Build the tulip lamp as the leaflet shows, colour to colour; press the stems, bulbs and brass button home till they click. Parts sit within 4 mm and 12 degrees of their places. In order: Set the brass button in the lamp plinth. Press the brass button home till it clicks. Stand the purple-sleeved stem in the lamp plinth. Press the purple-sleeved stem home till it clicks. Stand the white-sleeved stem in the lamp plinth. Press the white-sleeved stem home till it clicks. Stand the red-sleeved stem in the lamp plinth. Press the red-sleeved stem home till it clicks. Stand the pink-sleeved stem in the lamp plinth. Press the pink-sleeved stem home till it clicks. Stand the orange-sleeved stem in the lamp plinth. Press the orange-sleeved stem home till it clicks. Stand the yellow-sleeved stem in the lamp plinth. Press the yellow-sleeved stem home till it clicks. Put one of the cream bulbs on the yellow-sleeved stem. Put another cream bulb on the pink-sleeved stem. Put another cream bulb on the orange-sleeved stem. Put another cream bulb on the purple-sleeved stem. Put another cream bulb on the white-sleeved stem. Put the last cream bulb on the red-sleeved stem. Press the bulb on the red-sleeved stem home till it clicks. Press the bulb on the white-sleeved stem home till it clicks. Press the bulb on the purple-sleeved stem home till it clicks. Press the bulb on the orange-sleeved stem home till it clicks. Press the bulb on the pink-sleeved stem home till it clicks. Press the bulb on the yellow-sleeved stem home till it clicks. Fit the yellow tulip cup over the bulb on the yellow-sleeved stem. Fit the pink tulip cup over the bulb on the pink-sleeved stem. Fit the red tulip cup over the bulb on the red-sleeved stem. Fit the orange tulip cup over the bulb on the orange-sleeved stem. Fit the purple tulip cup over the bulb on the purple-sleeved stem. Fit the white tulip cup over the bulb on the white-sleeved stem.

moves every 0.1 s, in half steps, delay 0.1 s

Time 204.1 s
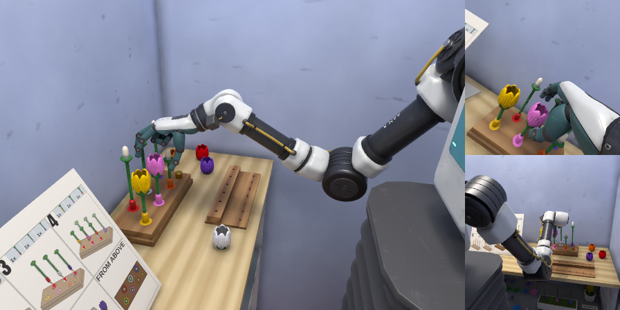C529 R458607437459590487409460508071t515504625i523589625m506589625r491540566l479539559e569603416

R506446502503502500500
R512454511507506500500
R526468532508510499500
R539486556511510495500
R540504577511510495500
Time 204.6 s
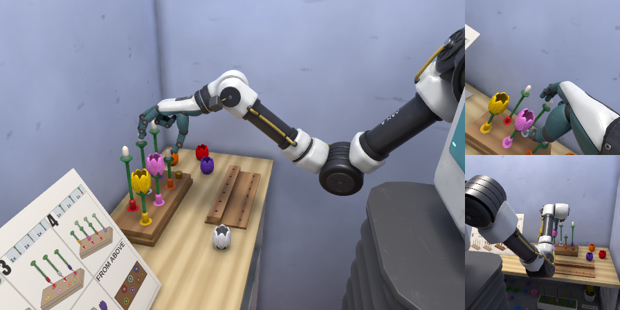C529 R461597442459591493409460511071t515504625i523589625m506589625r491540566l479539559e568601419

R536518589511512495500
R533530594509512494500
R528534593510512493500
R525534591510510493500
R524536592510510493500
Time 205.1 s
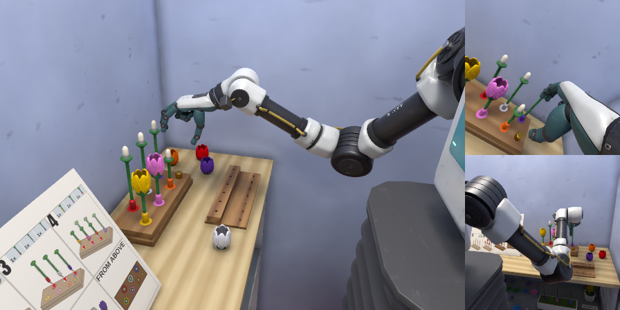C529 R469604465464593505408464516071t515504625i523589625m506589625r491540566l479539559e578598433

R523538594509512494500
R523540594509512494500
R520540591509512494500
R520540591510512493500
R519544589510512493500
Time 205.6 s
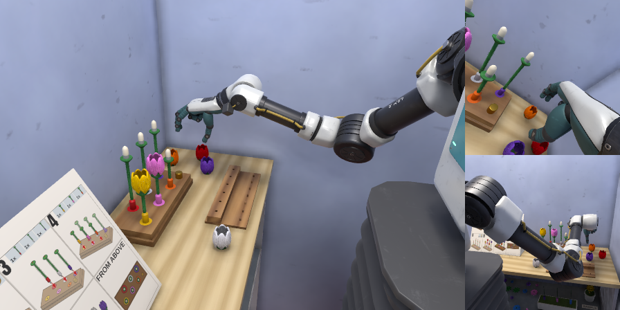C529 R475615490470594515408467523071t515504625i523589625m506589625r491540566l479539559e581593441

R520548584510512493500
R517552575508512493500
R515550558508510493500
R507542530506508495500
R505530511505506496500
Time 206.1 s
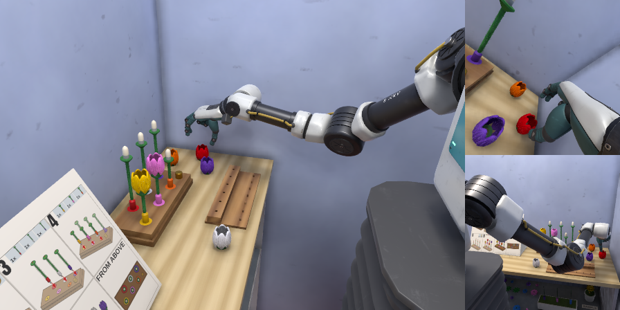C529 R479628510478595523409472529071t515504625i523589625m506589625r491540566l479539559e575589443

R502514501
hold
hold
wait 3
R501494496
hold
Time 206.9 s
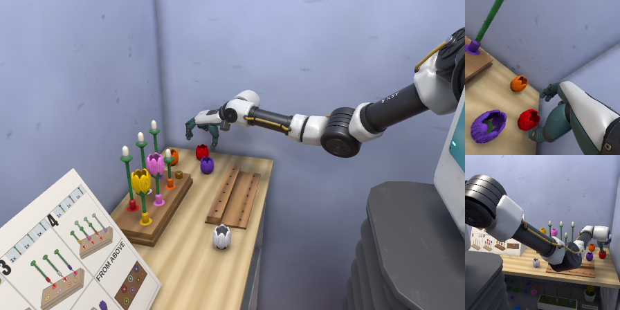C529 R479632511480595525409472531071t515504625i523589625m506589625r491540566l479539559e573589441

hold
hold
R504508498t500504500i500495500m500495500
R504520498500502500500
R504530498t500504500
R504530498t500501500i500499500m500499500
